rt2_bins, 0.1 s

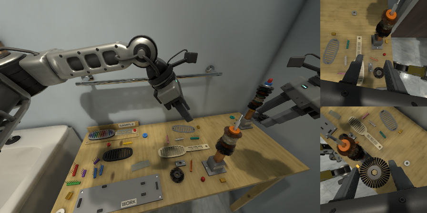R 449 -240 1026, 12 49 -86, 98 -21 1, 57. L 407 -6 1034, 10 -57 -82, -98 -17 0, 41. Base. Camera 126 18 1246, 80 17 -58, 21 -98 0

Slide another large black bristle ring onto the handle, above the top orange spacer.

0 117 134 139 128 128 137 132 128 128 128 128 128 128 160 128 128 128
